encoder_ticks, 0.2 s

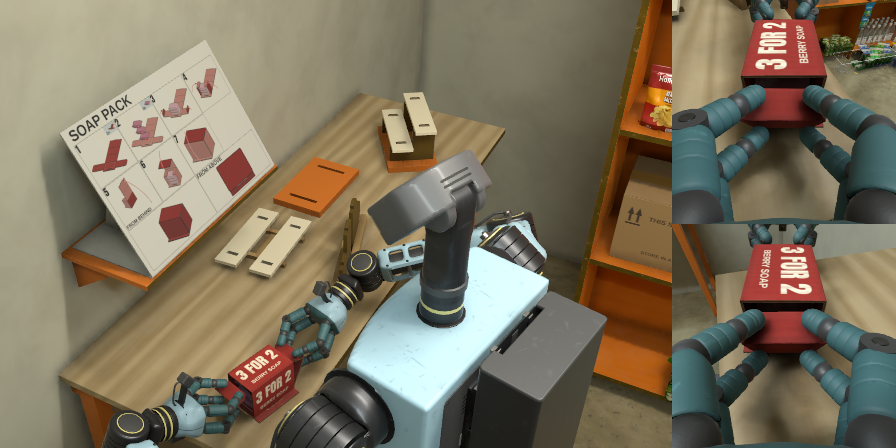R joints 32 59 -61 105 133 -41 1, 415 -72 860, 8 93 -35, 100 -8 0, 26, tips 19 -21 131, 19 20 131, -19 21 131, -19 -21 131. L joints 11 29 -14 93 99 -83 9, 428 96 860, -7 -93 -35, -100 8 0, 26, tips 19 21 131, 19 -21 131, -19 -20 131, -19 21 131. Torso joints 674. Base. Camera -372 734 2021, 51 -61 -60, -77 -64 -1
2408,2714,1356,3239,3559,1583,2055,26,19,-21,131,19,20,131,-19,21,131,-19,-21,131,2172,2377,1884,3106,3176,1102,2155,26,19,21,131,19,-21,131,-19,-20,131,-19,21,131,674,0,0,2048

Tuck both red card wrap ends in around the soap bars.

2421,2707,1345,3249,3537,1598,2083,26,19,-21,131,19,21,131,-19,21,132,-19,-21,131,2175,2372,1874,3120,3164,1112,2172,26,19,21,131,19,-21,131,-19,-21,131,-19,21,131,674,0,0,2048
